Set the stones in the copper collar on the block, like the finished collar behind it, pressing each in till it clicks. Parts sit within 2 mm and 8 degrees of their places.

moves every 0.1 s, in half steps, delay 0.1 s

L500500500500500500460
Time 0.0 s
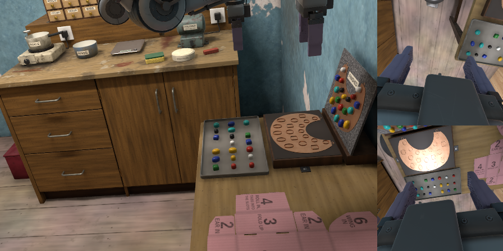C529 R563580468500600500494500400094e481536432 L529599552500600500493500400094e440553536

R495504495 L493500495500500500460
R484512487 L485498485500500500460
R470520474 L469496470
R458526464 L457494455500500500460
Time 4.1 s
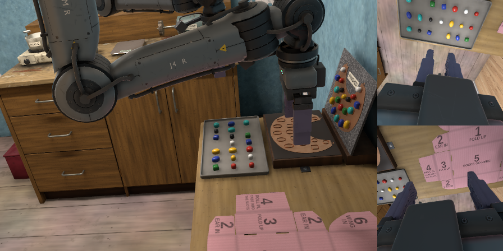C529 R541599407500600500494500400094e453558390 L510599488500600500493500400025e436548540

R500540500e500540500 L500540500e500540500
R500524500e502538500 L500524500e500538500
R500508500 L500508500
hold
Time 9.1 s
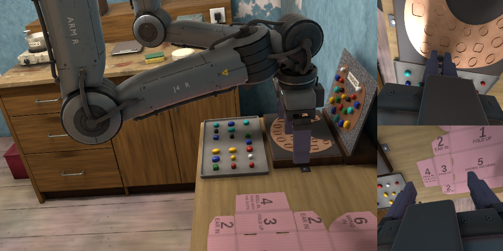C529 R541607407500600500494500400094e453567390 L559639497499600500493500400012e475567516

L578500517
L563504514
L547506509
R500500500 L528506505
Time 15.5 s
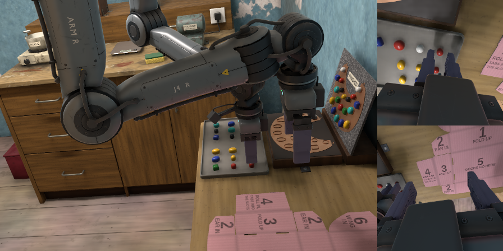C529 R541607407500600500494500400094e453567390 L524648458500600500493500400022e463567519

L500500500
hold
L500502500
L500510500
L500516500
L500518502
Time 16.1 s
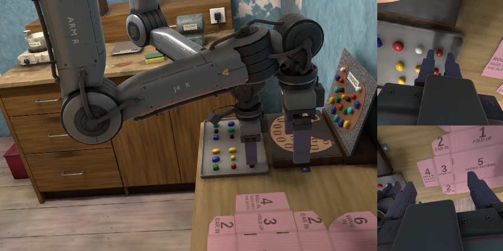C529 R541607407500600500494500400094e453567390 L524650458500600500493500400022e463567519

L502518500
L500516500
L500508500
L500504500
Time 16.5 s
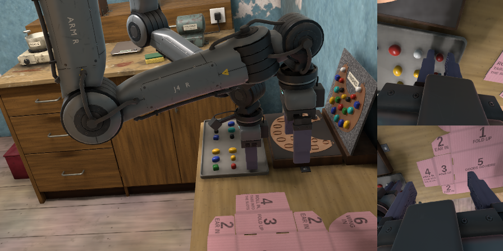C529 R541607407500600500494500400094e453567390 L524653458500600500493500400022e463567518

hold
hold
L500500500500500500478
hold
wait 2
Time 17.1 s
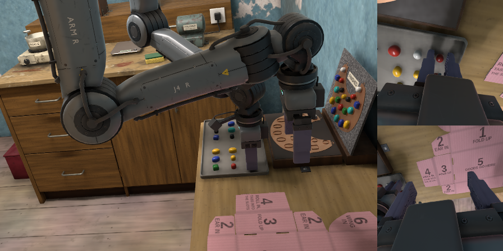C529 R541607407500600500494500400094e453567390 L524653458500600500493500400022e463567518

hold
hold
L500498500
L500488500
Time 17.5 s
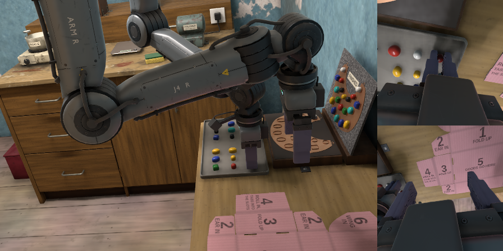C529 R541607407500600500494500400094e453567390 L524653458500600500493500400012e463567518

L502476502
L512466510
L528460524
L549462542
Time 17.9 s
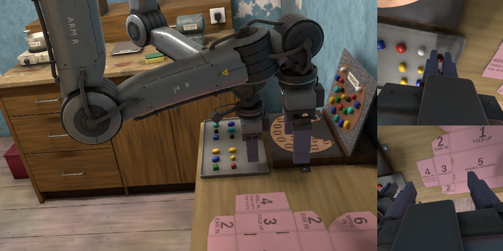C529 R541607407500600500494500400094e453567390 L527646460500600500493500400012e463567520

L565470557
L572478562
L573484564
L574490562
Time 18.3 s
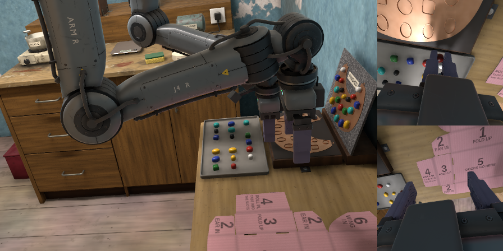C529 R541607407500600500494500400094e453567390 L542640473500600500493500400012e465567518

L573494564
L575496565
L574498562
L567502557
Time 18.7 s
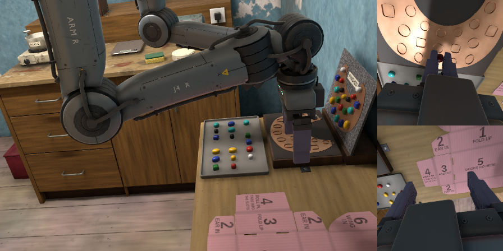C529 R541607407500600500494500400094e453567390 L559639487499600500493500400012e475567515

L558504549
L546506539
L535508529
L519508518
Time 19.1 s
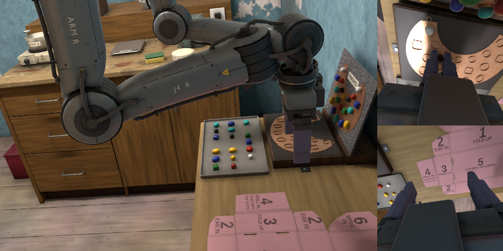C529 R541607407500600500494500400094e453567390 L570641496500600500493500400012e483566515

L508506510
hold
L502502500
hold
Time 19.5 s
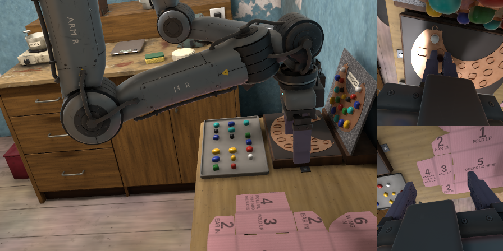C529 R541607407500600500494500400094e453567390 L571642498500600500493500400012e484566515

hold
L500506500
L500514500
L500516500
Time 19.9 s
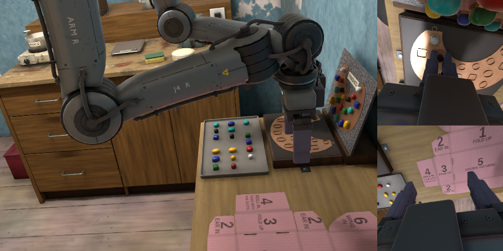C529 R541607407500600500494500400094e453567390 L571643498500600500493500400012e485566515

L500514500
L500510500
L500506500500500500510
L500502500500500500506
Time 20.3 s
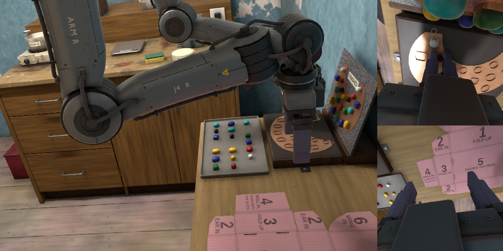C529 R541607407500600500494500400094e453567390 L571646498500600500493500400012e486566515

hold
hold
hold
hold
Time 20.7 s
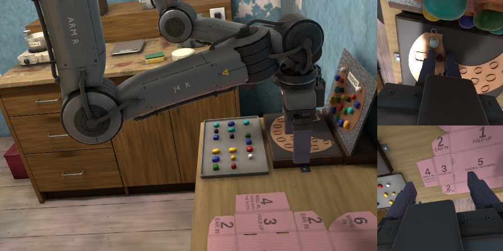C529 R541607407500600500494500400094e453567390 L571646498500600500493500400021e486566515

hold
L500492500
L500486500
L500486500
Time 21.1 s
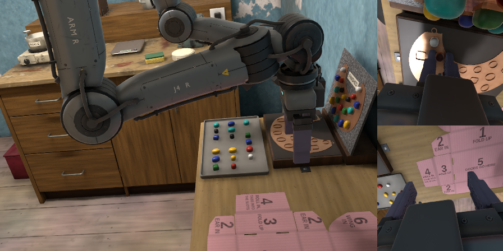C529 R541607407500600500494500400094e453567390 L571645498500600500493500400018e485566515

L500490500
hold
hold
L500500500500500500482
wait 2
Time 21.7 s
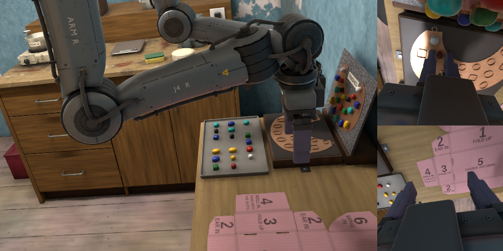C529 R541607407500600500494500400094e453567390 L571643498500600500493500400018e485566515

hold
hold
hold
hold
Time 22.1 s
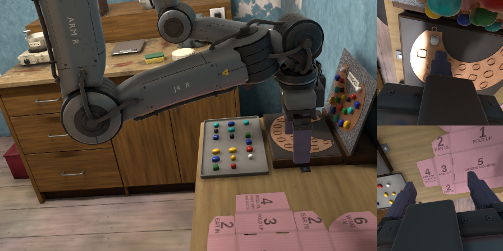C529 R541607407500600500494500400094e453567390 L571643498500600500493500400000e485566515

L500506500
L498512500
L496516501
L492526501
L487534502
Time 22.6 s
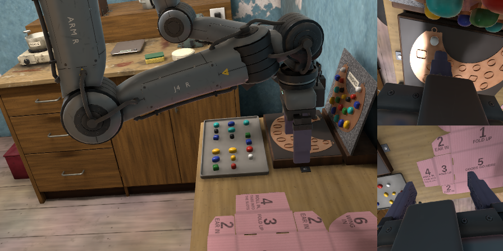C529 R541607407500600500494500400094e453567390 L571643498500600500493500400000e485566515

L487540502
hold
L486540501
hold
hold
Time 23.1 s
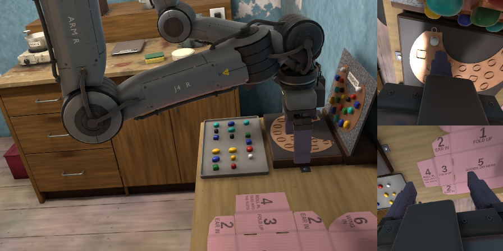C529 R541608407500600500494500400094e453567390 L571644498500600500493500400000e484566515

L494516501
L496498501500500500522
L486488499500498500500
L469484500500494500500
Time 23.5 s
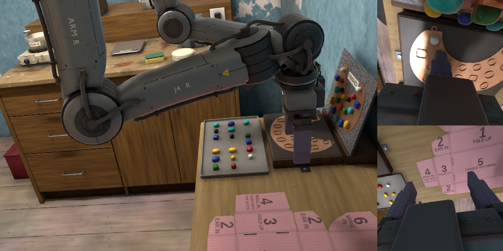C529 R541608407500600500494500400094e453567390 L570643498500600500493500400000e484566515

L449488499500492500500
L429494499500490500500
L415498498500490500500
L409502499500488500500
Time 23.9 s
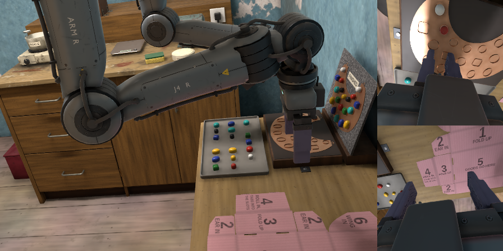C529 R541607407500600500494500400094e453567390 L557641497500600500500500400022e473568516

L406504501500488500500
L406506501500488500500
L405508499500488500500
L407512499502488500500
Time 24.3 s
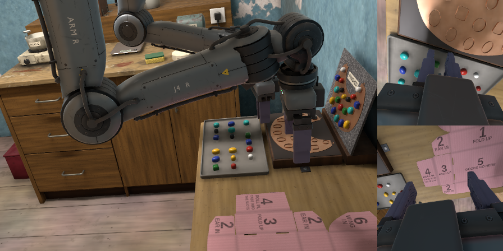C529 R541607407500600500494500400094e453567391 L534642498500600500510500401022e449565522

L417514499500490500500
L429516501500490502500
L445518500500492502500e464486520
L462518499500494500500e478490518
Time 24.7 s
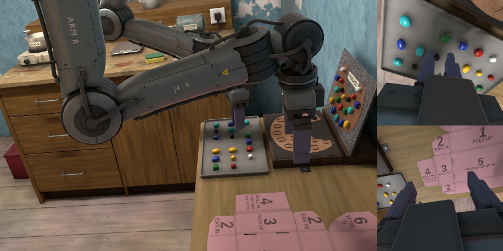C529 R541607407500600500494500400094e453567391 L519645497500600500517500401022e439562526

L478514500
L492512499
hold
L500502500
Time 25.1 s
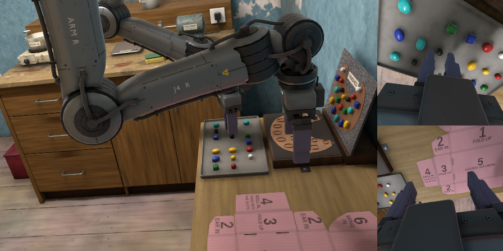C529 R541607407500600500494500400094e453567390 L515648497500600500519500402022e436560529

hold
hold
L500508500
L500516502
L500520500
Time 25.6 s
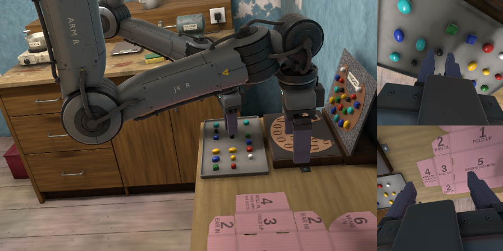C529 R541607407500600500494500400094e453567390 L515648497500600500519500402022e436560528

L500520500
L500514500
L500508500
L500504500
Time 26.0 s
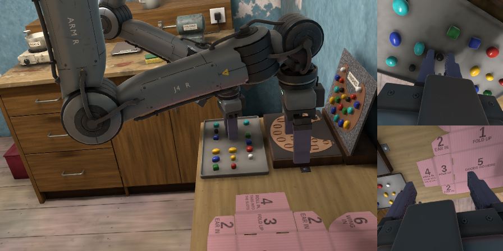C529 R541607407500600500494500400094e453567390 L515652498500600500519500402022e437561528

hold
hold
L500500500500498500478
hold
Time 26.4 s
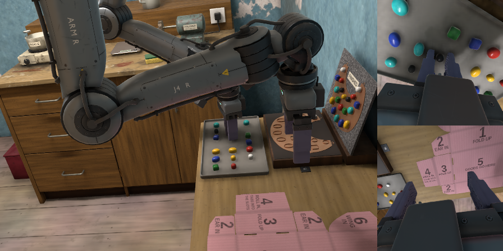C529 R541607407500600500494500400094e453567390 L515653498500600500519500402022e437561527

L500500500500500500500
hold
hold
hold
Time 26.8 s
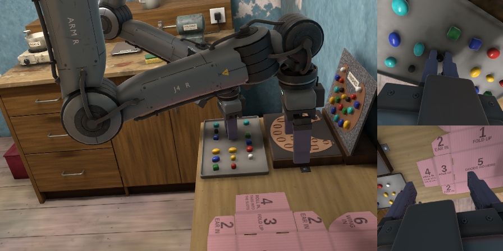C529 R541607407500600500494500400094e453567390 L515653498500600500519500402013e437561527

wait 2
L500494500
L500482500
L508470499
L527462497
